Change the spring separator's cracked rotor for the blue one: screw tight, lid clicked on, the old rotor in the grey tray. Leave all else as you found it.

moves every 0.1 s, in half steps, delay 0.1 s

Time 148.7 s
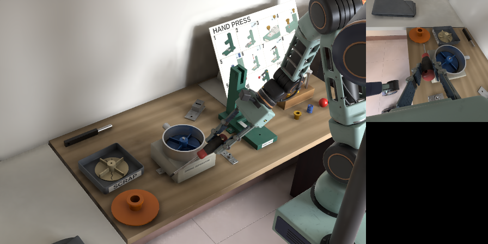C539 R533754542433572481442466574032e588633512

R486408531542482479500
R480410531542480477500
R478414528540480475500
R474424526536478475500
R474434526534478473500
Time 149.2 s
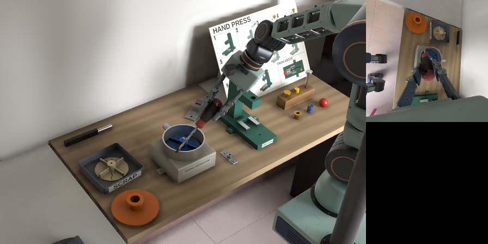C539 R528730549453588501422458546032e610626490

R470440526532476470500
R468450524533476468500
R464464521531476466500
R461480515527476466500
R457500507525476466500
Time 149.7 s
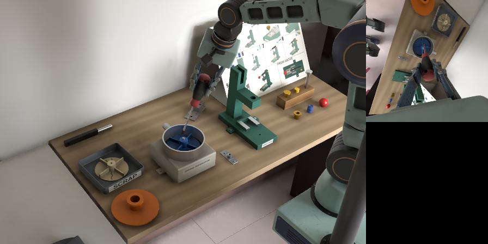C539 R519717555478595521404475515032e604626491

R454518498523476466500
R460524493518482473500
R473520492511488483500
R486512495505492490500
R494508498502496496500
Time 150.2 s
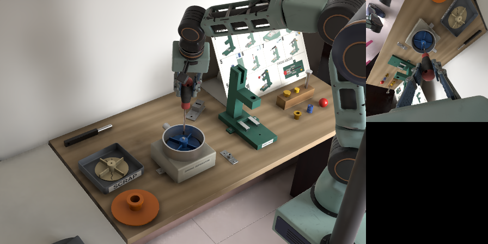C539 R509721555498594535400499496032e588629495

hold
R500500498500500500500
hold
hold
R502506504
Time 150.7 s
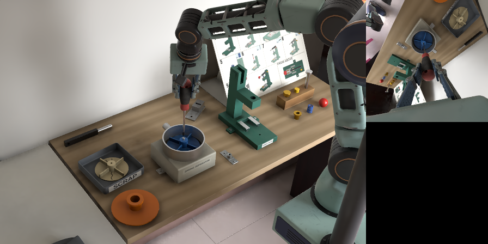C539 R509721554498593536400500495032e586630495

R502512506
R500514506502500498500
R500512506
R502512504
R502510504
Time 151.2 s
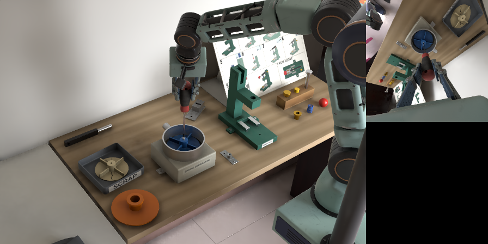C539 R509725556499593537400501495032e585630495

R502510504
R500508504
R502508504
hold
hold
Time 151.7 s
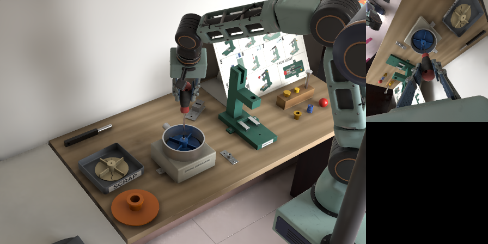C539 R509726557499593536400500495032e584630496

R500508500500520500500
R498508498500544500500
R496508498500566500500
R498506500500584500500
R498506502500600500500
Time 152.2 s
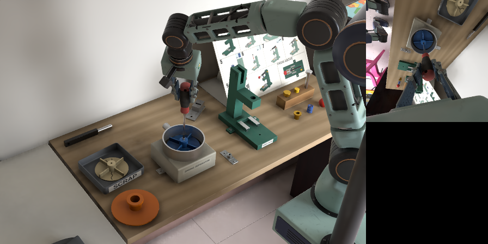C539 R509726557512593534406500533032e578633497

R498506502500608502500
R500504502502612502500
R500504502502616500500
R500504504500616500500
R502504504500612500500
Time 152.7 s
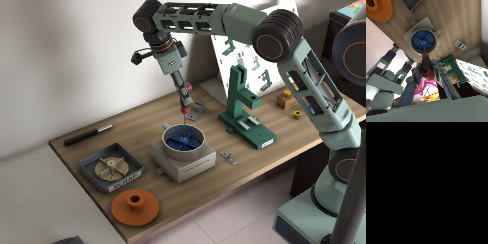C539 R508726557536593506480501598032e557646504

R502504502502598500500
R502504500502586500500
R500504500502566498500
R500504500500546500500
R500504500500526500500
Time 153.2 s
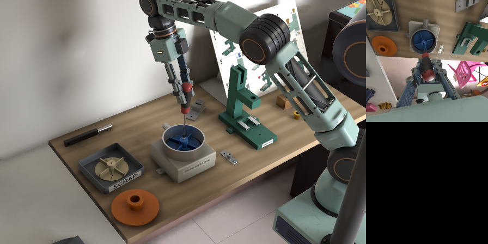C539 R508726558530593480555501584032e552653514

hold
hold
R500496500
R500490500500496500500
R500488500500480500500
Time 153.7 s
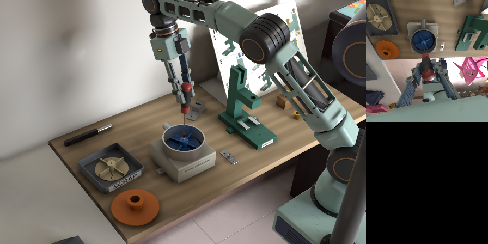C539 R508725558529593477561501580032e552654514

R498492498500460500500
R498498496500438498500
R498500496500418498500
R498500496500404500500
R498498496500394500500
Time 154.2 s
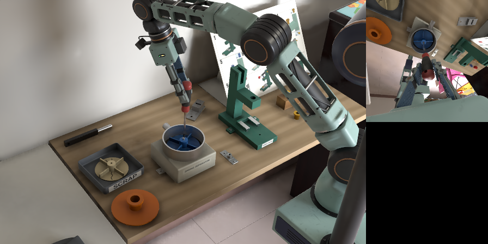C539 R508724558537593496511501599032e552652510

R500498494500392500500
R500498496500392500500
R502498496500392500500
R502498496498392500500
R504500496498390500500
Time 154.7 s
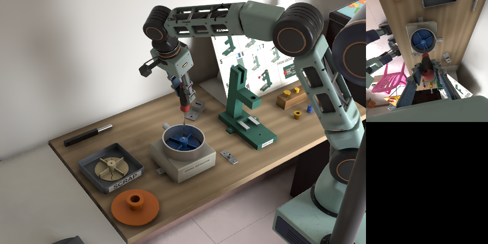C539 R508724557522593529420500560032e567639499

R504500498500392500500
R504498498500392498500
R504498498500394498500
R504500500498404498500
R504500502500410498500
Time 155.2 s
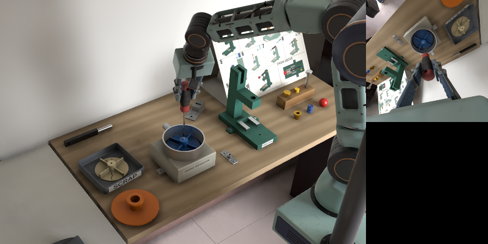C539 R509725556487593534407500464032e590629495

R504500502500414498500
R504500502500418498500
R504498504500422500500
R502500504500420498500
R502500502500418498500
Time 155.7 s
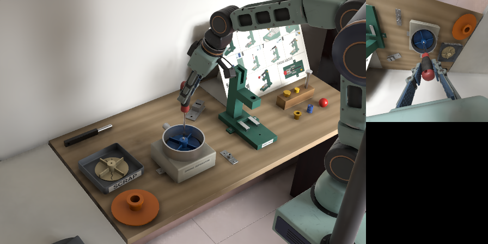C539 R510724557467593515459500409032e598627495

R500502502500414498500
R500500504500404500500
R500500506500394500500
R500500506500392500500
R498500504502390500500
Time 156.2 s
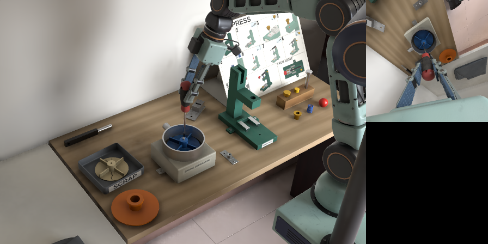C539 R510724558468593483546500411032e591631507

R498500502502388500500
R498502502500390500500
R496502502500392500500
R496500502500390500500
R494500500500392500500
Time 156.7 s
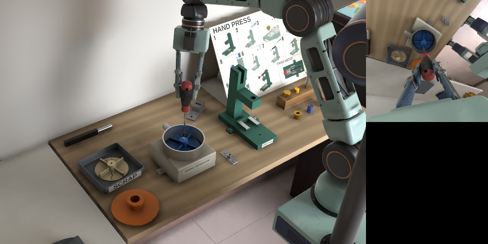C539 R509724559498593464600500495032e577642525

R494500498500392500500
R496500498500404500500
R498500498500418500500
R498500498500440500500
R498500498500460500500e497508508
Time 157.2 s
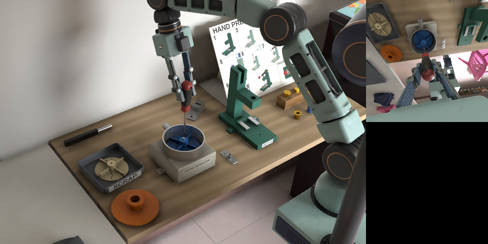C539 R509724558527593475567500574032e565652530

R500500500500478500500
R500500502500492500500e505504512
R500500500498498500500
hold
hold
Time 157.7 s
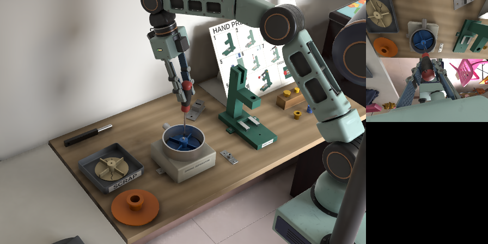C539 R509724558531593479555500583032e565654532

R498498498
hold
R500500498
R500502498
R500504500
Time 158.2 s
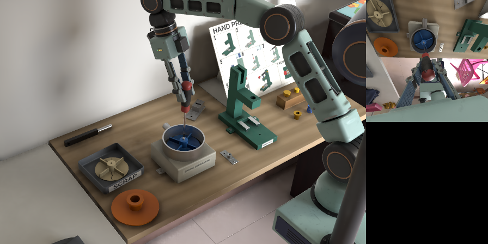C539 R508724558530593479555501583032e565654532

R500506500
R500508500
R500508500
hold
R500504500500498500500
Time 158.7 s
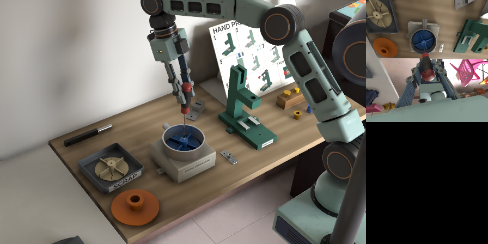C539 R508726558530593479555500583032e565654533

hold
R500504500500500500500
R500504500500504500500
R500504500500520500500
R502504502500542500500
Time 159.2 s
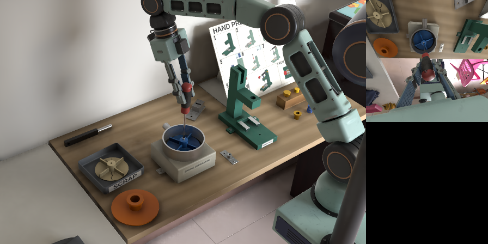C539 R508726558530593479557500582032e565653532

R502506502500564502500
R504506502500582502500
R502506502500594500500
R502506500500606500500
R504506500500610500500
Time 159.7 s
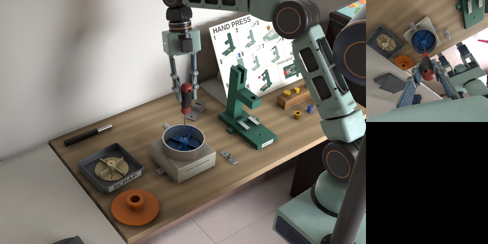C539 R509726558508593464597501524032e573649533

R504506500500610500500
R502506500500612498500
R502506498500612498500
R502506498500610498500
R502506498500610498500
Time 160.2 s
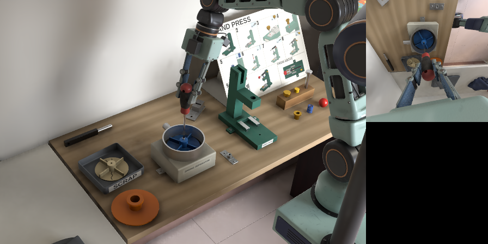C539 R510726558473593474571501429032e588636520

R500506498500610496500
R500506498500604496500
R502506498498596498500
R502506498498588500500
R500506498498582500500
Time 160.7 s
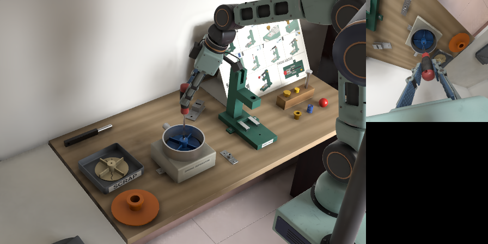C539 R510726557463593508481501402032e597628500

R498506498498580500500
R498506500498578500500
R498506500496578500500e472504494
R498506500496584502500
R496506496498590500500e448510494
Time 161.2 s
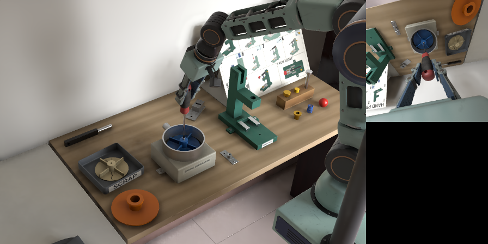C539 R510726557479593530419501441032e596628495

R496506498498598502500
R496506500498606502500
R496506502498608502500
R496506504500612502500
R498506504500612502500
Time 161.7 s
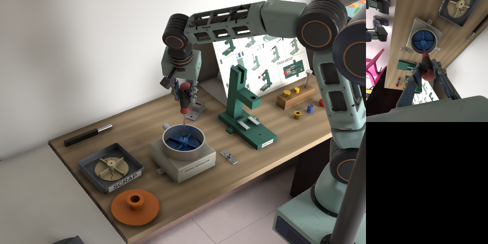C539 R509726556513593534405501532032e577633495

R500506504502612502500
R500506504502612502500
R500506504502610500500
R502506504502612500500
R502506502502610500500
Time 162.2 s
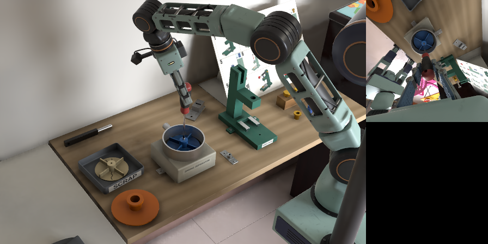C539 R508726557535593506480501598032e556646503

R502506502502596498500
R502506502500586498500
R502506502500566498500
R502506500500548498500
R500506498500528498500
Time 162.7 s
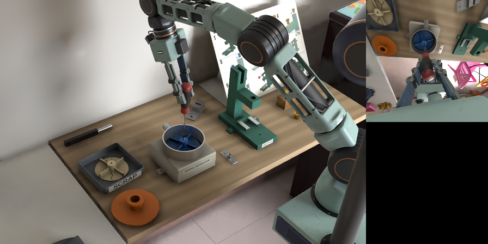C539 R508726558530593480554501584032e551654512

hold
hold
R500496500
R500488500500496500500
R500488500500480500500
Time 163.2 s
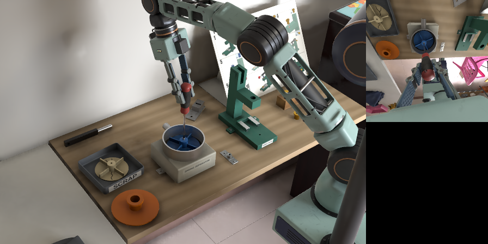C539 R508725558529593478561500580032e551654513

R498492498500460500500
R496498496500436500500
R498498496500418500500
R500498494500406498500
R500500494500396498500
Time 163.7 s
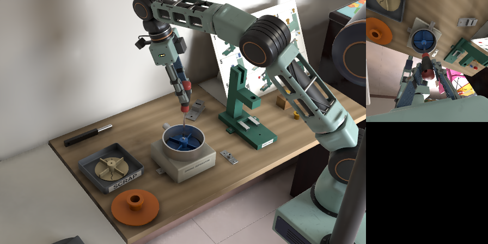C539 R508724557536593496510501599032e552652509

R500500494500392500500
R502498496500390500500
R502498496500390500500
R502500496500390500500
R504500496498390500500
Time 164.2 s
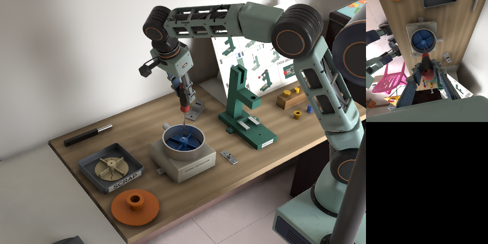C539 R508724556522593529421500561032e566639497

R506498496498390498500
R506498498500392498500
R504500500500392498500
R504500502500402498500
R504500502498410498500
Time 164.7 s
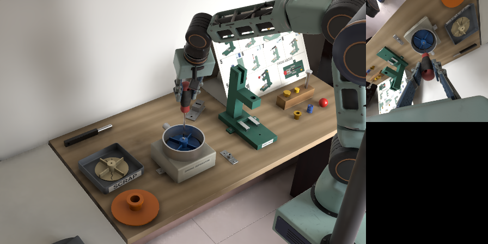C539 R510725556487593534407501464032e590629494

R504500502500416498500
R504498504500418500500
R504500504500420498500
R502500504500420498500
R500500504500416498500
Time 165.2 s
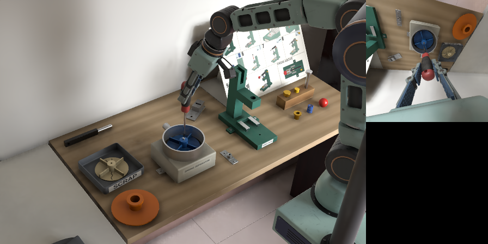C539 R511724557467593515459500409032e598627495

R502500504500412498500
R500500504500404500500
R500500504500394500500
R498500506500390500500
R496502504500388500500
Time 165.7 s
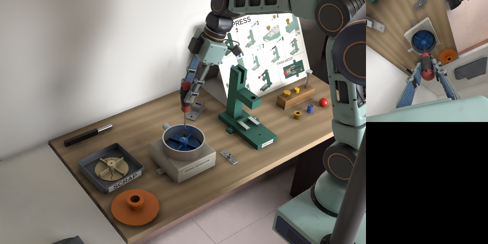C539 R510724558468593483546500411032e590631506

R496502504502392500500
R498500502502390500500
R496500502500390500500
R494500502500392500500
R494500500500392500500
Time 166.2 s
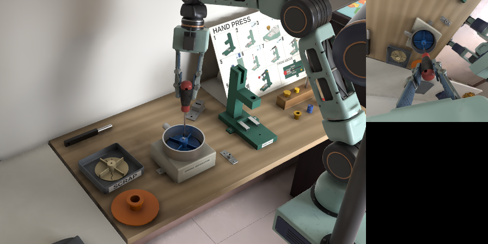C539 R509724559498593464600500495032e576642524

R496500496500392500500
R496502498500404500500
R496500498500416500500
R498500498500438500500e486512503
R498500496500456500500e505510518
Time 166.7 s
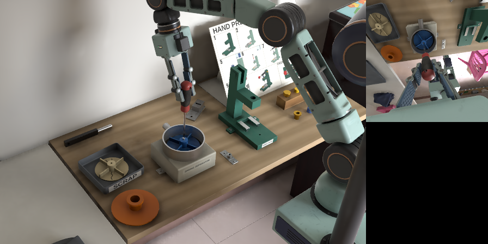C539 R508724558527593476567500574032e564652529

R500500500500476500500
R500502502
R500504500
R500506500
R500508500
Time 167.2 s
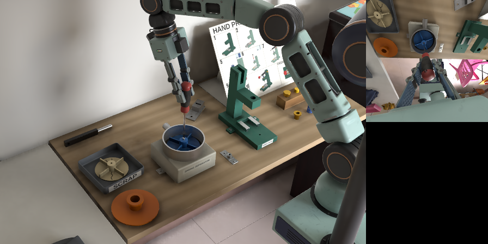C539 R508725558530593480555500584032e565653531

R500508500
R500504500
R500504500
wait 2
R500504502500520500500
R502504502500544500500
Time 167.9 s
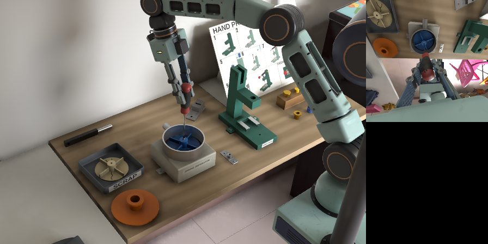C539 R508726558530593480555500584032e565653532

R504504502500564502500
R504504502500580502500
R502504502500596500500
R502506500500608500500
R504506500500610500500
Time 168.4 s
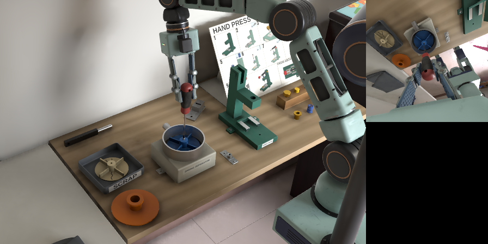C539 R509726559512593465594501535032e572649533

R504506498500610500500
R502506498500610498500
R502506498500612498500
R502506498500612498500
R502506498500612498500
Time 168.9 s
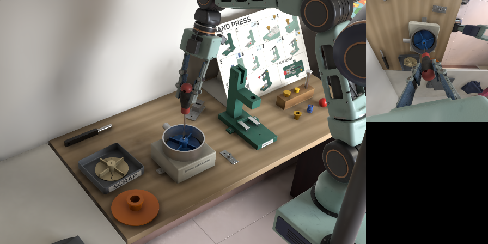C539 R510726558476593472578501437032e587636519

R502506496500610498500
R500506498500606498500
R500506498498596498500
R500506498498588498500
R500506498498582500500
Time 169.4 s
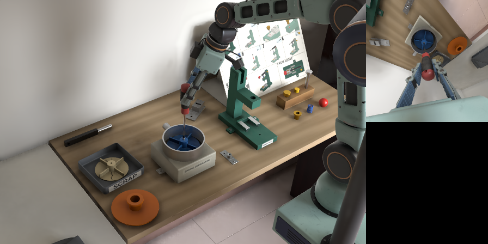C539 R510726557463593504490501401032e597628500

R498506498498582500500
R498506498498580500500
R498506498498580500500
R498506498498582502500e464504495
R496506498498586502500
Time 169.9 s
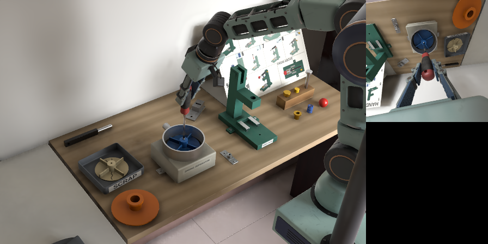C539 R510726556477593529424501435032e596628495

R494506498498594500500
R496506500498604502500
R496506502498612504500
R496506502500612504500
R496506502500610502500
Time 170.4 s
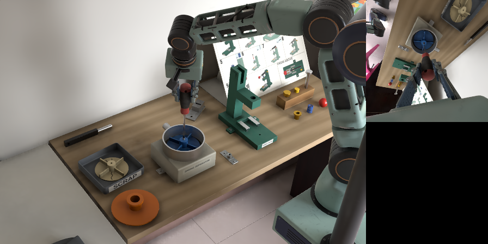C539 R509726556509593535402501521032e578632497

R498506502502610502500
R498506504502610502500
R500506504502610502500
R500504504502614500500
R500504502502610500500
